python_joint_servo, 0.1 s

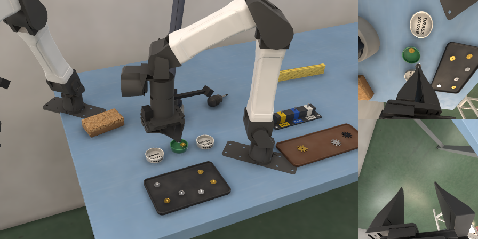R joints 1 22 78 77 89 -3, 398 -294 121, 6 2 -100, -7 100 2, 75. L joints 66 -1 120 60 90 20, 134 92 58, 0 -1 -100, 72 69 -1, 1. Camera 875 401 694, -75 -31 -58, -38 92 0
right.servo_j([0.014, 0.376, 1.368, 1.342, 1.550, -0.056])
right.gripper.move(0.075)
left.servo_j([1.155, -0.014, 2.093, 1.054, 1.563, 0.349])
left.gripper.move(0.001)

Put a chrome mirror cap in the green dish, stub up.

left.servo_j([1.221, 0.016, 2.092, 1.030, 1.563, 0.441])
left.gripper.move(0.000)
